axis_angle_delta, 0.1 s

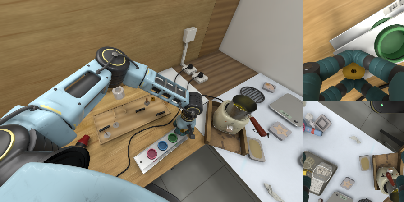R 271 -412 470, 0 0 -100, 0 100 0, 112, tips 19 -66 131, 19 66 131, -19 66 131, -19 -66 131. L 435 15 48, 0 0 -100, -51 86 0, 0, tips 19 4 128, 19 -5 129, -19 -3 128, -19 5 129. Base. Head 26 51. Camera 121 30 635, 56 27 -78, 44 -90 0

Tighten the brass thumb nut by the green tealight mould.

right position: 0.0 0.0 0.0
left position: 0.0 0.1 0.1; rotation: 0.11 -0.20 0.97 0.2; gripper: 1.9; thumb: -0.1 1.4 0.4; index: 0.0 -1.4 0.2; middle: 0.0 -1.6 0.3; ring: 0.0 1.4 0.2
base: 0.0 0.0 0.0
